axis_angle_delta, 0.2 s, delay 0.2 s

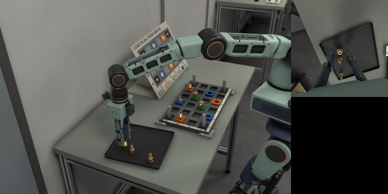R 422 572 64, 0 -1 -100, 27 -96 1, 34. Base. Camera -336 1234 871, 59 -62 -53, -74 -67 -4

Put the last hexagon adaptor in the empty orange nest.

position: 0.0 -0.1 -2.3; rotation: 0.67 -0.64 -0.38 0.1; gripper: 1.0
base: 0.0 0.0 0.0
